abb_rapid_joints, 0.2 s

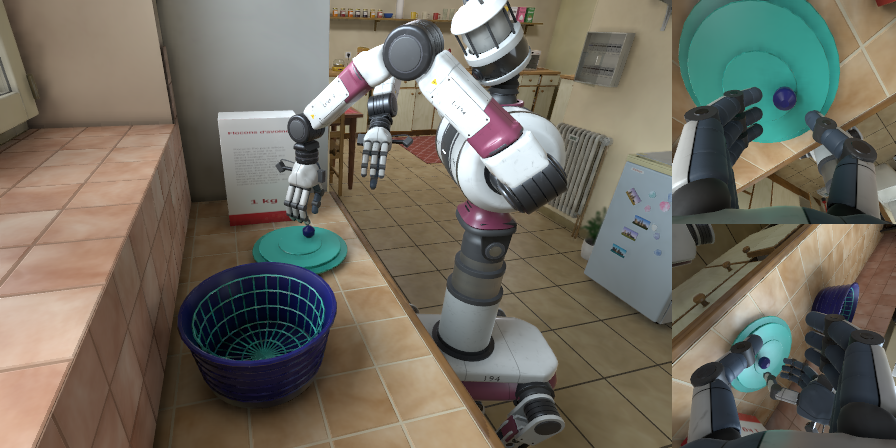R joints 151 42 42 142 132 12 159, 358 -22 200, 11 73 -67, 10 66 74, 47, tips 0 -33 145, 23 31 147, 0 31 147, -23 31 147. L joints 142 -13 24 88 -9 -49 91, 533 16 108, 0 0 -100, -52 -85 0, 47, tips 0 33 145, 23 -32 147, 0 -32 147, -23 -32 147. Torso joints 217. Camera 441 964 567, 1 -89 -46, -100 -3 2
T_ROB_R: MoveAbsJ [150.5,42.2,41.7,142.3,131.6,11.8,158.7], vmax, fine, tool0;
T_ROB_R: g_MoveTo 46.8;
T_ROB_R: Set_thumb [0.0,-33.3,144.9];
T_ROB_R: Set_index [23.0,31.5,146.6];
T_ROB_R: Set_middle [0.0,31.2,146.6];
T_ROB_R: Set_ring [-23.0,31.1,146.5];
T_ROB_L: MoveAbsJ [142.3,-13.2,24.1,88.1,-9.2,-49.0,91.1], vmax, fine, tool0;
T_ROB_L: g_MoveTo 47.0;
T_ROB_L: Set_thumb [0.0,33.0,145.0];
T_ROB_L: Set_index [23.0,-31.6,147.0];
T_ROB_L: Set_middle [0.0,-31.6,147.1];
T_ROB_L: Set_ring [-23.0,-31.6,147.0];
Set_torso [217.2];

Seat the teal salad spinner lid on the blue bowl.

T_ROB_R: MoveAbsJ [150.5,42.3,41.8,142.3,131.6,11.8,158.7], vmax, fine, tool0;
T_ROB_R: g_MoveTo 46.3;
T_ROB_R: Set_thumb [0.0,-32.7,144.9];
T_ROB_R: Set_index [23.0,31.3,146.5];
T_ROB_R: Set_middle [0.0,31.1,146.3];
T_ROB_R: Set_ring [-23.0,31.8,146.2];
T_ROB_L: MoveAbsJ [140.9,-13.4,23.5,89.9,-9.7,-45.9,90.4], vmax, fine, tool0;
T_ROB_L: g_MoveTo 47.5;
T_ROB_L: Set_thumb [0.0,33.6,145.2];
T_ROB_L: Set_index [23.0,-31.9,147.0];
T_ROB_L: Set_middle [0.0,-31.9,147.1];
T_ROB_L: Set_ring [-23.0,-31.9,147.0];
